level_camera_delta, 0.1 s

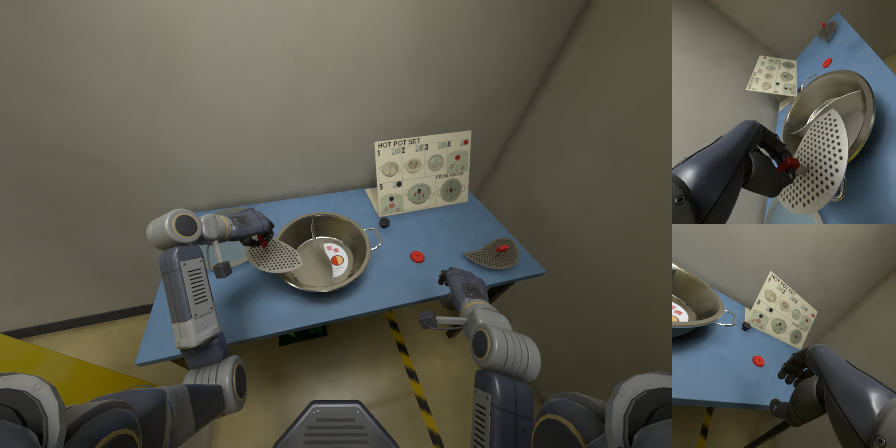R 272 548 279, 7 94 34, 18 -34 92, 30, tips 15 24 125, 21 70 125, 4 69 125, -12 70 122, -28 72 109. L -202 503 407, -4 94 33, -80 16 -57, 10, tips 16 -34 124, 21 -58 126, 4 -59 126, -13 -53 122, -27 -55 110. Base. Head 0 47. Camera 1490, 0 73 68, 100 0 0

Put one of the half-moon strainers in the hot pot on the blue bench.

R500500500500500500499t500500500i500500500m500500500r500500500l500500500 L534509521500520500490t501489497i500507498m500504499r500500500l500499500 B500500500
